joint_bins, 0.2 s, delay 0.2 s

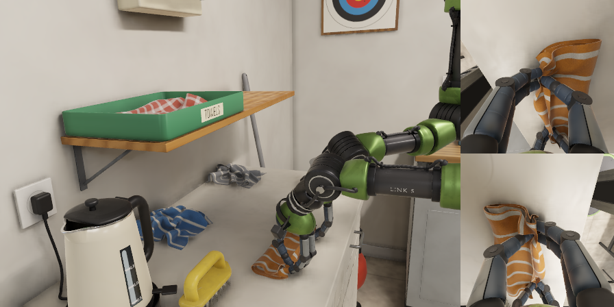R joints -47 -7 98 -31 -62 -129, 382 26 19, 2 0 -100, -100 -6 -2, 0, tips 0 -14 145, 12 2 147, -12 4 146. L joints -2 -22 110 13 -48 160, 386 190 17, 2 -1 -100, 96 -29 2, 0, tips 0 15 144, 12 0 146, -12 -1 145. Torso joints 810. Base. Camera 164 905 482, 44 -86 -26, -89 -44 -5

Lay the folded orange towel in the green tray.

129 130 137 131 119 121 0 128 128 128 128 128 128 128 128 128 129 130 138 126 113 131 0 128 128 128 128 128 128 128 128 128 128 128 128 128
